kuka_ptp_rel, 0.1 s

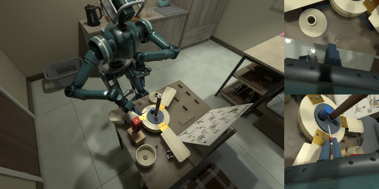R joints 2 56 -4 123 -124 52 -59, 485 -277 892, 72 37 -59, 67 -17 72, 7. L joints 79 1 -84 113 -121 99 93, 343 -95 915, 36 -13 -92, -25 -97 4, 0. Torso joints 341. Base. Camera 776 -602 1607, -42 48 -77, 73 69 4

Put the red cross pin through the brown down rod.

R: PTP_REL {A1 1.38, A2 -1.54, A3 -1.40, A4 -1.49, A5 -1.92, A6 -1.62, A7 -1.12}
R: GRIP(0.1)
